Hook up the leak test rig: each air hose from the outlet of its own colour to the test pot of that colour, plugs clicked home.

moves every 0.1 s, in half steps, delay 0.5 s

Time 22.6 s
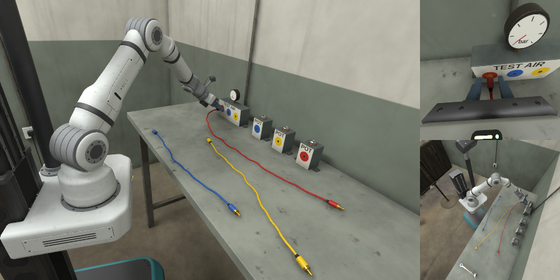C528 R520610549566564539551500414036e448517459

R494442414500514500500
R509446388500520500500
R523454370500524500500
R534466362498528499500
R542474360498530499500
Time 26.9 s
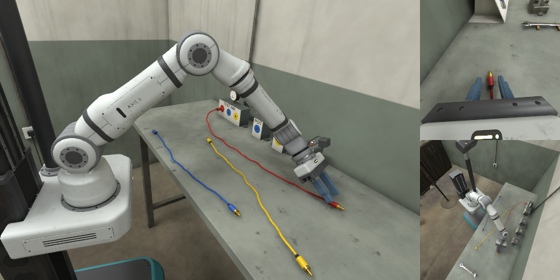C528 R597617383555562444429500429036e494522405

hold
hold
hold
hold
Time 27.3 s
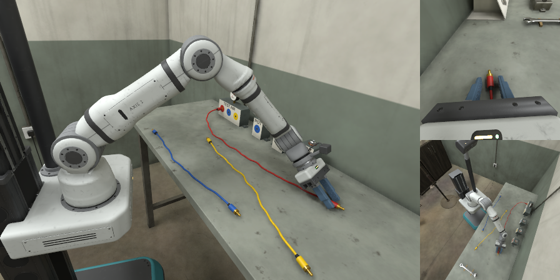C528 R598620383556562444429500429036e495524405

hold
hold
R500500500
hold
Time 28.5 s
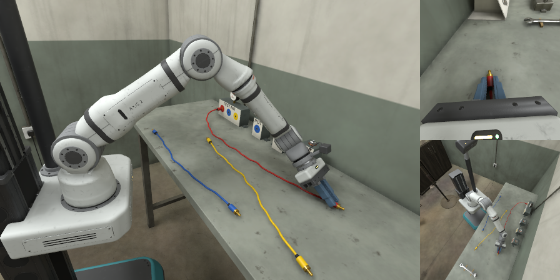C528 R598618383557562445431500428014e493521404

R461484559508442511500
R462490562506442505500
R465496565506440501500
R466498568506440496500
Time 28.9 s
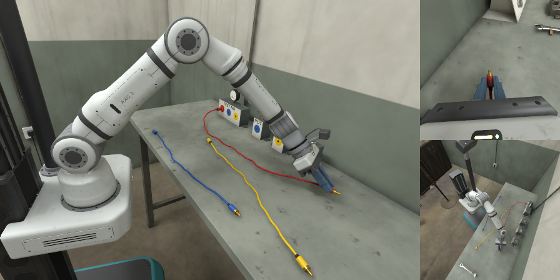C528 R593609391563569464452499412014e482510401

R467502566504440493500
R470506572505442487500
R477512576505446482500
R492516570505454482500
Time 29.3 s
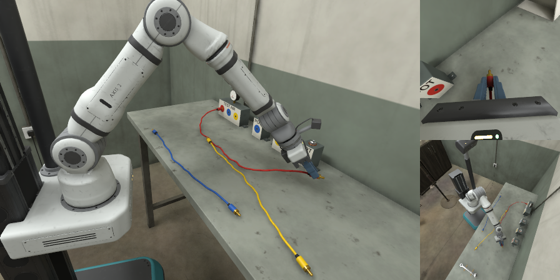C528 R585606403568574494490501400014e474503399

R503520560504462484500
R514518543501476489500
R516516526
R510508512
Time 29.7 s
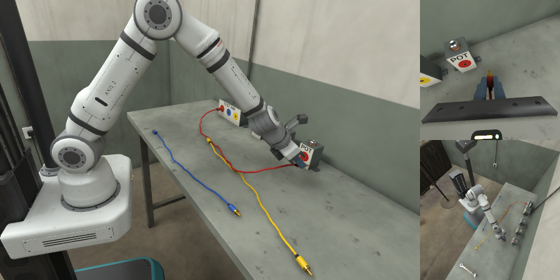C528 R580606417569569524530503405014e473502397

hold
R501500498501500498500
hold
hold
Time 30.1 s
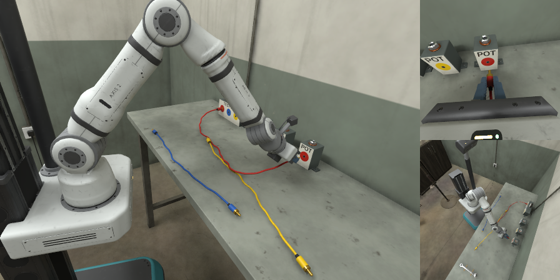C528 R581609428568562540551500414014e478506399

hold
hold
hold
R505498503499500502500
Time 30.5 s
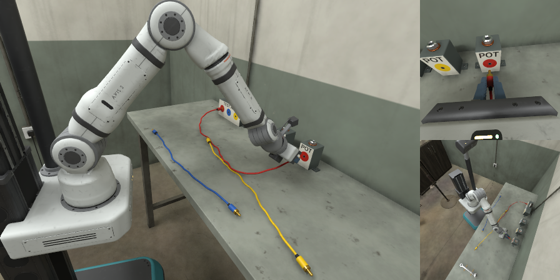C528 R582610429568561540551500414014e479506399

R512496504
R518498509498500504500
R520500510
R521500513
R519498512
R519498512
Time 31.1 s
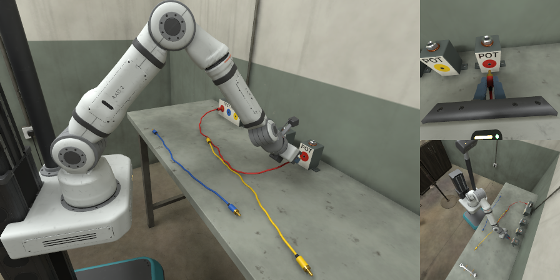C528 R583610429568562540551500414014e479507399

R519498512
R526500515
R528500516
R532500521
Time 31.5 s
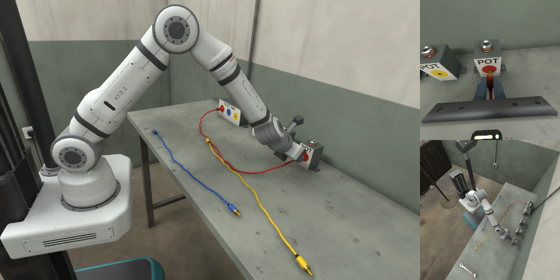C528 R587610431567563540551500414015e481509400

R532500521
R527498518
hold
hold
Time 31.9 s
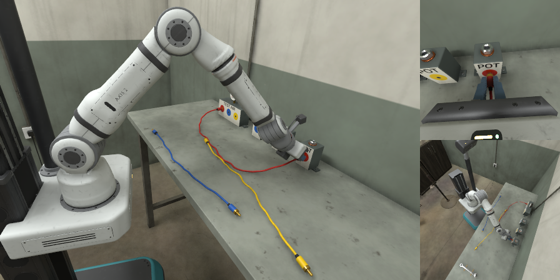C528 R588610432566564539551500414014e483510401

R519498512
R511498505
R504498502
R497498496
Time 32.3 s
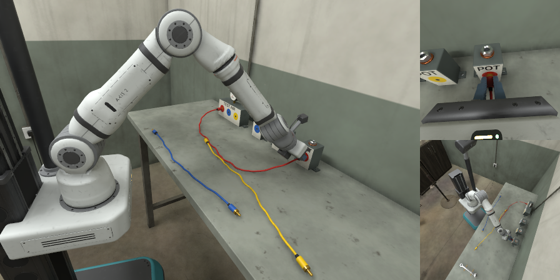C528 R589610433566565539551500414014e483510401

hold
hold
R497498496
hold
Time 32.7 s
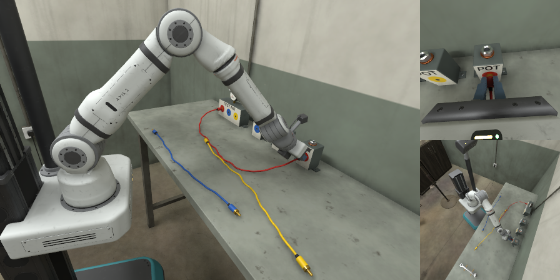C528 R589610433566564539551500414014e483510401

hold
R499498497500500500522
R500498500
hold
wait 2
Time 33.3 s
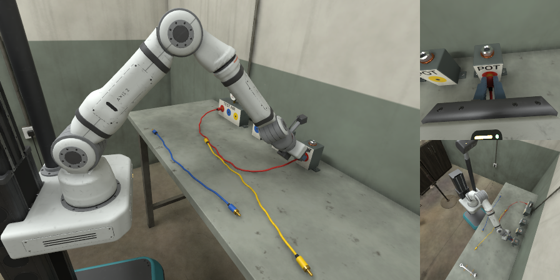C528 R589610433567563540551500414014e483510401

hold
R487484498
R471466499500496500500
R440452508500484500500
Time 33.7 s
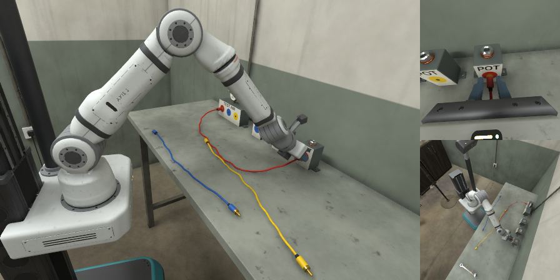C528 R589610433567563540551500414037e483510401

R410454519500470500500
R384462533499456502500
R370472544499446502500
R367486549501440503500
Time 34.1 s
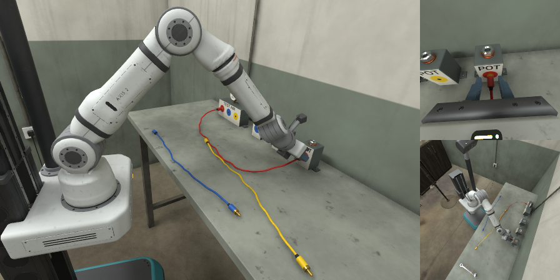C528 R587607433566563540552500415036e480507400

R370494549501438503500
R375500549498438504500
R375504549499438502500
R375510551499436502500
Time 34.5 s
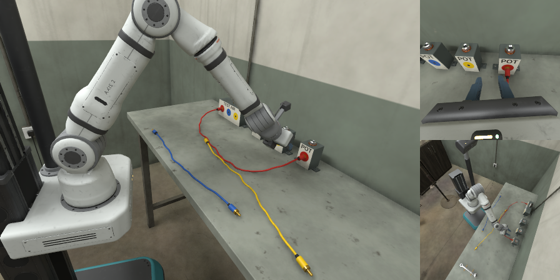C528 R566599439553563556573499431036e468498398

R375514551499436502500
R374520555499438502500
R374524558499442502500
R392530555499452502500
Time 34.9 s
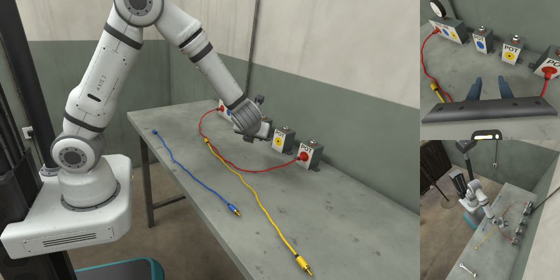C528 R541599448526564572594500467036e461495398

R416532547499464502500
R448528536500478500500
R472522524
R489512512500498500500
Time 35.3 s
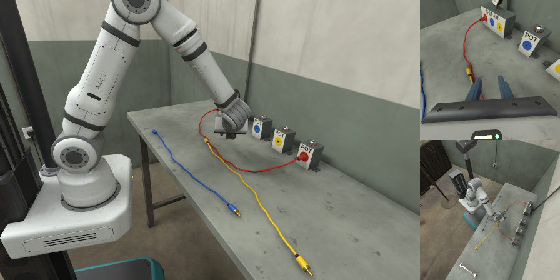C528 R516602459494565576600500508036e460494402

hold
hold
hold
hold
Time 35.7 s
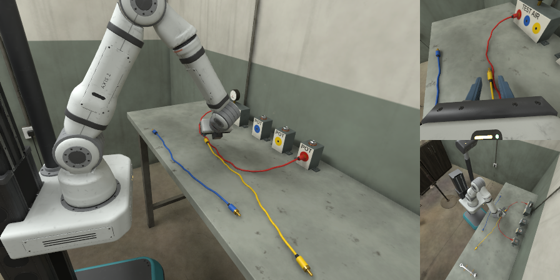C528 R504608467481566573597500525036e461496407

R498510513500498500487
R496520525500496500500
R494530533500492500500
R494534530500492500500
R495534522
R495528513
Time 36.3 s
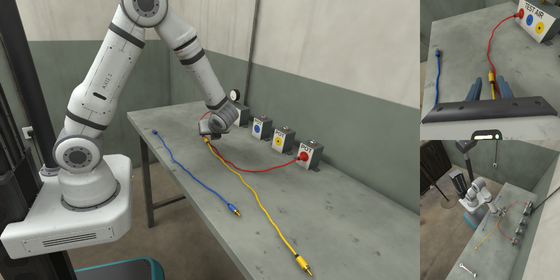C528 R504609468481566573597500525036e462496408

R487516503
R479506494
R480500495
R487500495
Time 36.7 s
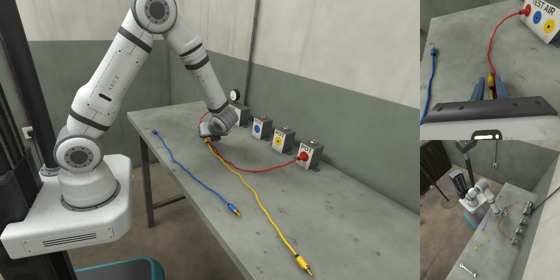C528 R503616474478566572596500529023e467500413

R494506499
R498510499
R500510500
R500506500
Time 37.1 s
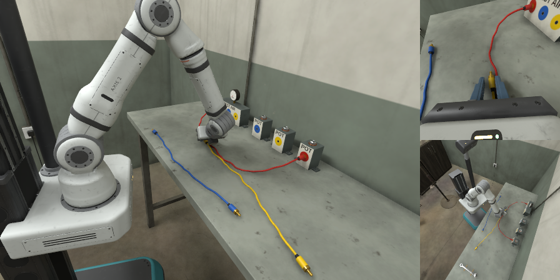C528 R500618474478566572596500529023e467500413

hold
hold
R500506500498500499477
hold
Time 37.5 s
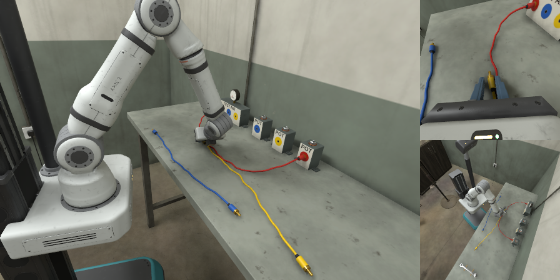C528 R499619474478566572596500529023e468501414

hold
hold
hold
hold
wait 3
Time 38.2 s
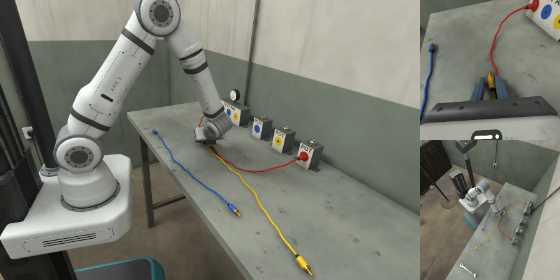C528 R499619474478566572596499530023e468501414

hold
R499486502496500498500
R502464510495504493500
R512444529488518489500
R519440546479534489500
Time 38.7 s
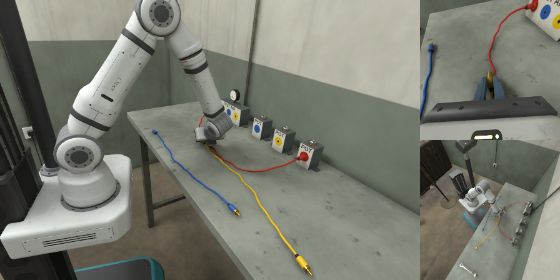C528 R499619474479566572596499529014e468501414

R529450562476548490500
R532464570479556494500
R535478572485560495500
R535486567491562495500
R535494565497562496500
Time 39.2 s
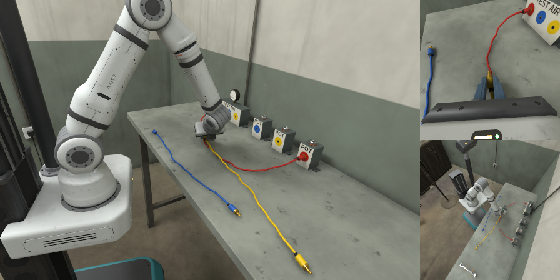C528 R501612478487571570598496522014e456494413

R535498563502562496500
R540502563509562496500
R541504561513560493500
R543508557517558493500
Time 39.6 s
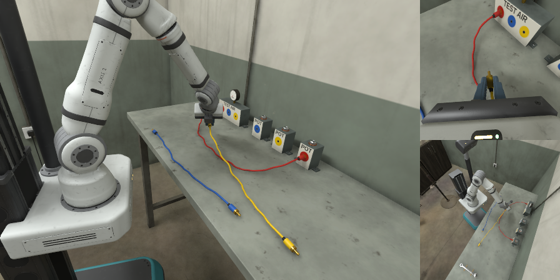C528 R507605491515580559599493485014e446492418

R543510557520552492500
R544512554520546492500
R543516544518538491500
R537516534514526494500
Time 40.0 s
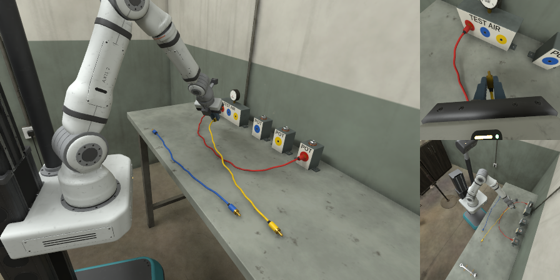C528 R515605504540577549583492445014e446495428

R529514523508512497500
R518508514503504499500
hold
hold
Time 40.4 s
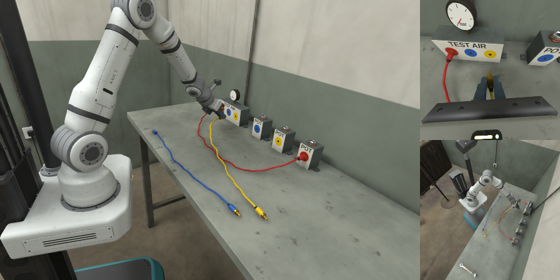C528 R523607515560569541559497419014e449502439

hold
hold
R505498503500506500500
R511498505500512500500
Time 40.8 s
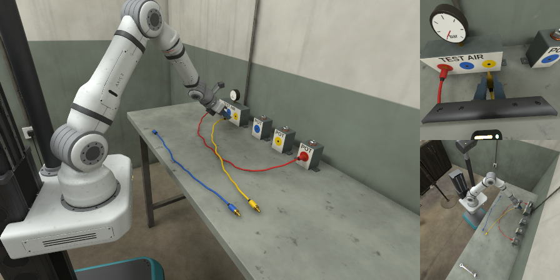C528 R528610519564566539551500414014e452506443

R515500510500510500500
R517500511500506500500
R520500510
R520500510500502500500
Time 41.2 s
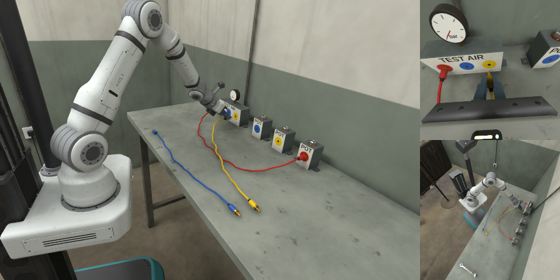C528 R529610519565566538550500414014e452506443

R521500513
R521498513
R527498514
R529498514
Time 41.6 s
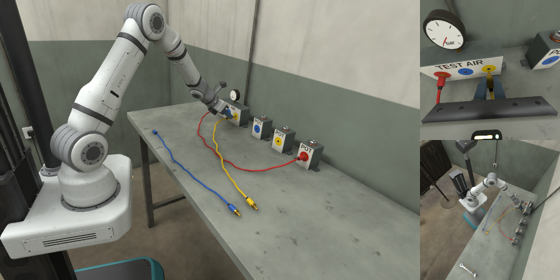C528 R532610521567566534546500411014e453508446

R532498516
R534500517
hold
hold
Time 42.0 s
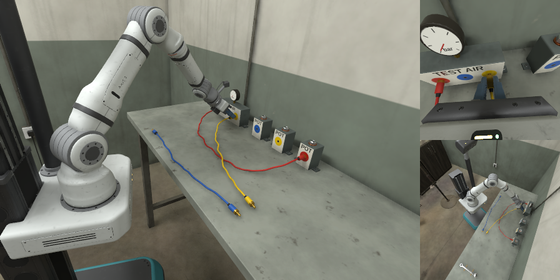C528 R535610523566567534546500411014e455510447

hold
hold
R520500510
R511500505
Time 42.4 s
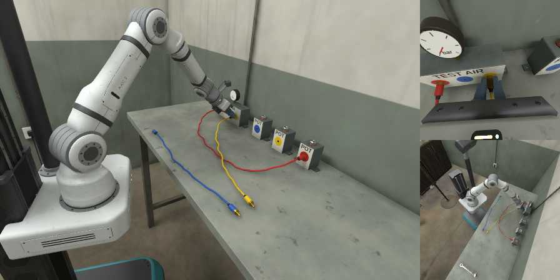C528 R536610523565568534546500411014e456510447

R504500502
R496500498
hold
R495500497
hold
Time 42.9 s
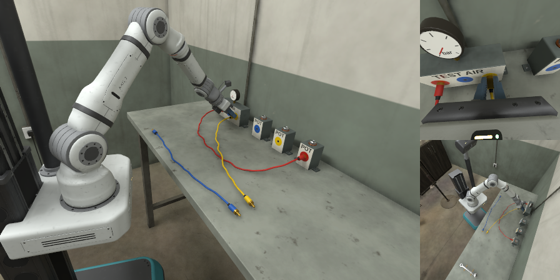C528 R536610523566567534546500411014e455510447

hold
R498500499500500500522
hold
R500500500
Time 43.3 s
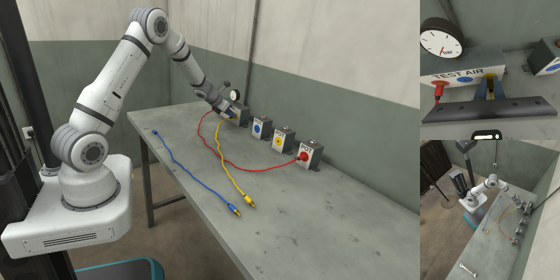C528 R536610523567566534546500411014e455510447

hold
hold
hold
R494484486
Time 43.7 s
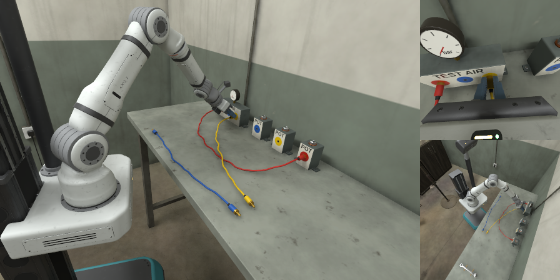C528 R535610523567566535546500411021e455510447

R489466470500504500500
R485454432500514500500
R485458401500526500500
R491466372500538500500
R494474356500548500500
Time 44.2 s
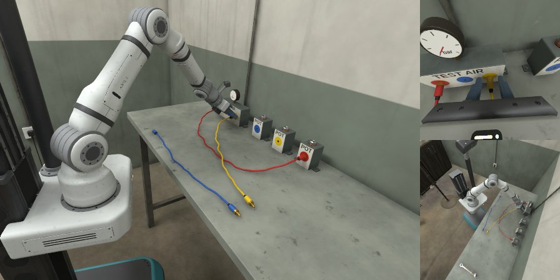C528 R536610523567566534546500411036e454509446

R497484346499556502500
R496490343499558502500
R496494343498562499500
R496498343498564499500
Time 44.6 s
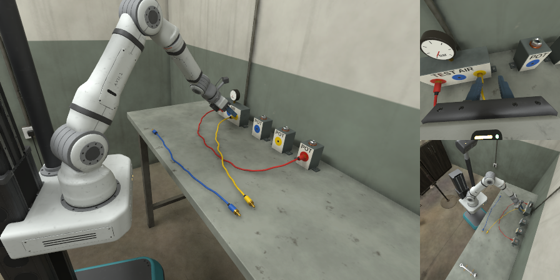C528 R533602509570566527535500406036e448500436

R497502346499564502500
R497504346499564502500
R497506346498566499500
R497508346498566499500
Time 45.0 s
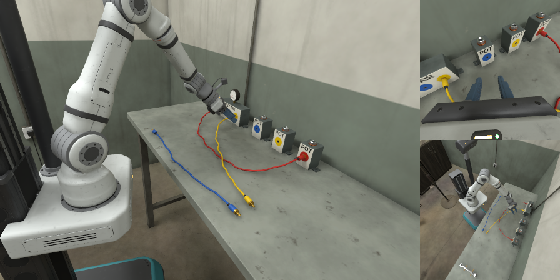C528 R532598474575566496493501400036e444494427

R497512346500564500500
R497516346500560500500
R497520351499556502500
R499524356497552501500
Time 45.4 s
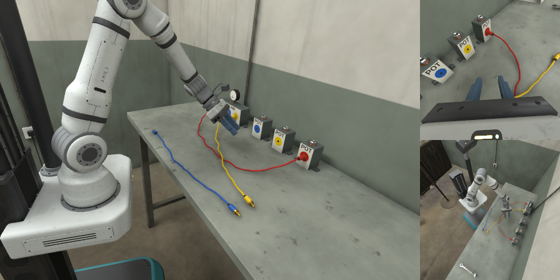C528 R531599448567567468457501410036e446493421

R502526373498542499500
R502528398500532500500
R503524432500518500500
R505518460
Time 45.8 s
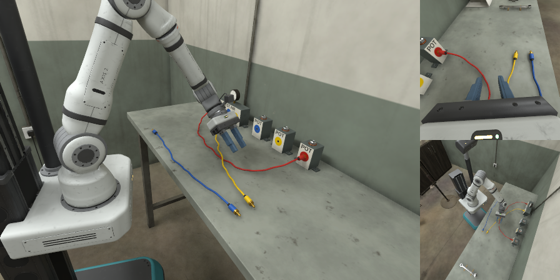C528 R530602414546567442421501439036e451493415

R505512482
hold
R500500500
hold
